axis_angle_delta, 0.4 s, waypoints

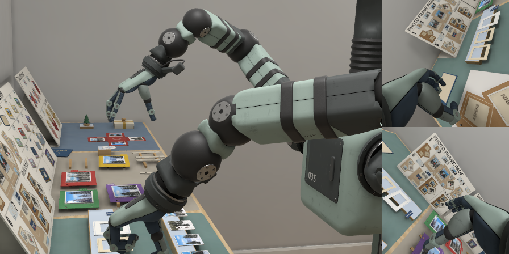R 478 -288 248, 0 0 -100, 100 0 0, 81, tips 13 -10 103, 18 89 104, 3 90 105, -11 90 102. L 527 182 116, -2 -4 -100, -88 48 0, 28, tips 13 -8 93, 14 -60 92, 5 -37 63, -9 -34 56. Base. Camera 620 922 469, -22 -95 -19, -97 22 3

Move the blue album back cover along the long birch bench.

right position: 0.0 0.0 0.0
left position: 4.5 2.9 -2.0; rotation: -0.07 0.03 -1.00 16.6; gripper: 1.5; thumb: 0.1 -1.1 -0.3; index: 0.1 0.5 -0.1; middle: 0.0 0.0 0.0; ring: 0.0 0.0 0.0
base: 0.0 0.0 0.0
